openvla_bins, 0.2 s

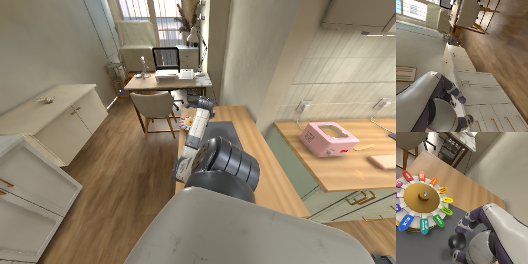R 48 -57 840, 1 75 67, 19 -66 73, 25, tips 15 25 124, 24 66 125, 6 65 125, -10 42 56, -22 42 51. L -511 423 2, -57 60 56, 6 71 -70, 12, tips 15 -28 125, 16 -66 126, 7 -43 74, -10 -40 66, -22 -39 59. Base. Head -73 42. Camera 640, 0 -74 -67

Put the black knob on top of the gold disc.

108 113 141 128 87 91 29 128 128 128 128 128 128 128 128 128 128 128 128 128 128 128 128 128 128 128 128 128 31 128 128 128 128 128 128 128 128 128 128 128 128 128 128 128 128 128 128 128 128
